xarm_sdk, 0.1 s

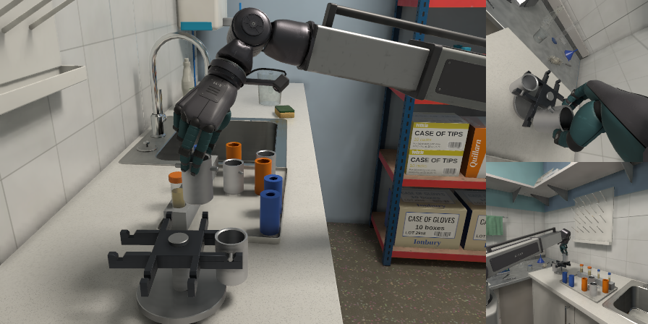R 780 167 213, 31 -11 -94, 31 95 -1, 44, tips 16 16 122, 24 75 123, 7 76 123, -7 28 64, -16 31 56. Base. Camera 691 819 465, 2 -93 -37, -100 -2 0
arm.set_servo_cartesian([780.4, 166.6, 212.6, -179.5, 19.5, 162.1])
arm.set_gripper_position(405)
arm.move_thumb(15.7, 16.2, 122.1)
arm.move_index(24.1, 75.0, 122.7)
arm.move_middle(6.8, 76.2, 123.1)
arm.move_ring(-7.5, 28.0, 64.2)
arm.move_little(-16.5, 31.3, 56.4)
base.move(0.0, 0.0, 0.0)

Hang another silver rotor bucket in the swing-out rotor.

arm.set_servo_cartesian([788.1, 221.0, 213.4, -180.1, 19.3, 167.6])
arm.set_gripper_position(268)
arm.move_thumb(17.4, 40.4, 115.8)
arm.move_index(22.6, 62.6, 120.8)
arm.move_middle(6.3, 62.8, 119.7)
arm.move_ring(-7.7, 27.9, 63.9)
arm.move_little(-16.2, 31.1, 57.5)
base.move(0.1, 0.0, 0.0)
